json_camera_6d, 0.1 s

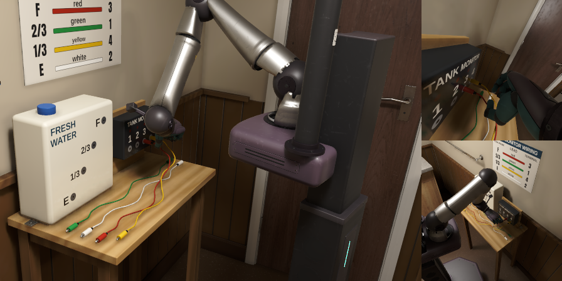R -156 6 1392, -23 66 71, 43 -59 69, 9, tips 17 30 107, 18 64 108, 7 44 74, -10 41 66, -21 39 59. Base. Camera 1420, 8 -93 -35
{"arm": {"position": [-0.156, 0.006, 1.392], "rotation": [-0.874, -0.464, 0.144, 0.426, -0.588, 0.688], "gripper": 0.009, "thumb": [0.017, 0.030, 0.107], "index": [0.018, 0.064, 0.108], "middle": [0.007, 0.044, 0.074], "ring": [-0.010, 0.041, 0.066], "little": [-0.021, 0.039, 0.059]}, "base": [0.000, 0.000, 0.000]}

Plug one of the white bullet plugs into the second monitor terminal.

{"arm": {"position": [-0.155, 0.006, 1.391], "rotation": [-0.872, -0.466, 0.152, 0.433, -0.587, 0.685], "gripper": 0.014, "thumb": [0.017, 0.024, 0.106], "index": [0.017, 0.070, 0.108], "middle": [0.007, 0.044, 0.074], "ring": [-0.010, 0.041, 0.066], "little": [-0.021, 0.039, 0.059]}, "base": [0.000, 0.000, 0.000]}
